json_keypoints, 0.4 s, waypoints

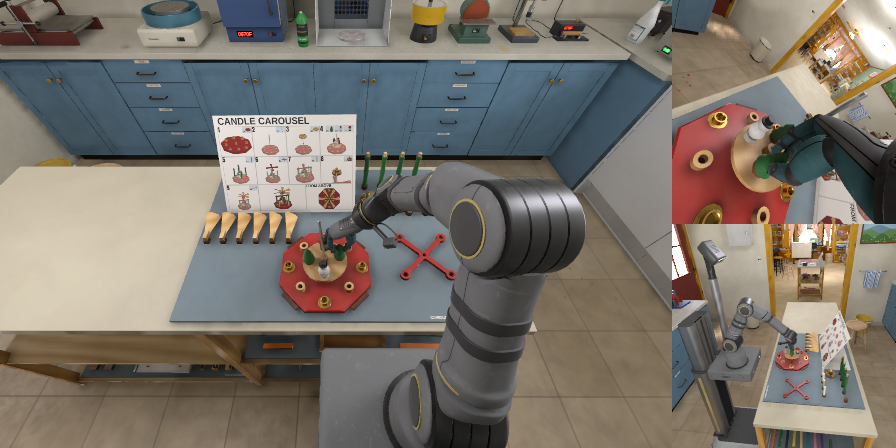R 407 151 129, 4 4 -100, -3 100 4, 10, tips 13 26 104, 20 48 105, 5 51 105. Base. Head 0 52. Camera 15 159 722, 62 0 -78, 0 -100 0
{"arm": {"points": [402.8, 146.2, 248.7, 407.8, 135.4, 128.4, 407.0, 165.8, 129.4], "thumb": [12.5, 26.4, 104.5], "index": [20.1, 48.4, 104.9], "middle": [4.7, 50.6, 104.6]}, "base": [0.0, 0.0, 0.000], "head": [0.002, 0.901]}

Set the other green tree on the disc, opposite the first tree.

{"arm": {"points": [399.5, 147.8, 232.9, 407.3, 140.3, 113.0, 406.6, 160.2, 113.4], "thumb": [13.6, 36.8, 101.8], "index": [19.0, 43.4, 103.1], "middle": [4.7, 43.8, 101.5]}, "base": [0.1, 0.0, 0.000], "head": [0.000, 0.900]}
